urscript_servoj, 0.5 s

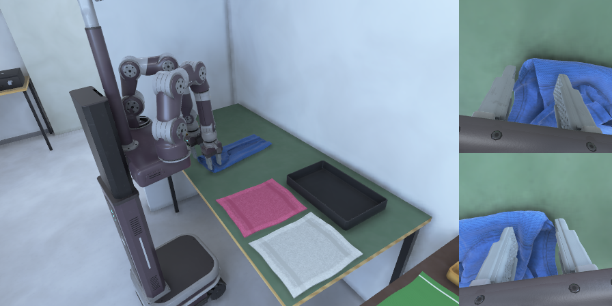R joints -27 16 62 97 -19 1 -46, 313 -59 826, 7 3 -100, -100 -3 -7, 46. L joints -23 10 69 96 -21 0 -44, 311 84 827, 9 -4 -100, 100 4 9, 47. Torso joints 741. Base. Camera -313 -1116 1629, 48 71 -52, 80 -60 -7
servoj([-0.4778, 0.2763, 1.0893, 1.6855, -0.3246, 0.0089, -0.8024]) # right
rq_move(130) # right
servoj([-0.3966, 0.1740, 1.2085, 1.6672, -0.3609, -0.0055, -0.7714]) # left
rq_move(127) # left
set_torso([0.741])
set_base([0.000, 0.000, 0.0000])

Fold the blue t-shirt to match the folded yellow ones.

servoj([-0.4789, 0.2897, 1.1981, 1.5674, -0.3313, 0.0045, -0.7972]) # right
servoj([-0.3960, 0.1804, 1.3233, 1.5414, -0.3614, 0.0006, -0.7709]) # left
set_base([0.000, 0.000, 0.0004])
